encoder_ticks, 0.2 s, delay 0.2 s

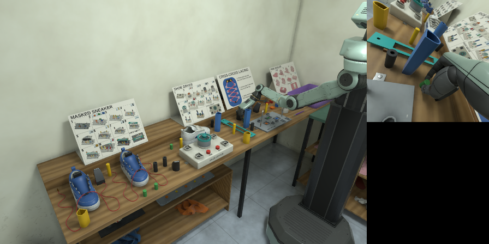R joints 104 45 47 38 -87 -82, 45 -670 37, 3 -1 -100, 92 -38 3, 6, tips 19 37 149, 21 72 150, 8 53 84, -14 49 75. Torso joints 632. Base. Camera 1505 422 952, -54 -70 -47, -79 62 -1
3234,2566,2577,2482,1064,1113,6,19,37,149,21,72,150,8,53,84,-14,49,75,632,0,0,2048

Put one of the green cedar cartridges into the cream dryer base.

3236,2521,2782,2471,979,1263,0,20,46,146,22,64,147,8,53,79,-14,49,71,632,0,0,2048
